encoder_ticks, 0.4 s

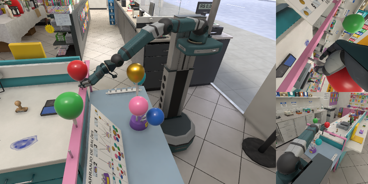R joints 72 77 43 -10 -74, 308 -841 202, -33 -84 -43, 93 -37 0, 15, tips 15 26 125, 15 68 125, 6 44 74. Torso joints 829. Base. Camera 1054 -720 673, -77 21 -60, 25 97 3
2864,2925,2539,1930,1204,15,15,26,125,15,68,125,6,44,74,829,0,0,2048

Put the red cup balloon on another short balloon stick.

2864,2926,2539,1928,1204,7,15,32,125,15,64,125,6,44,74,829,0,0,2048
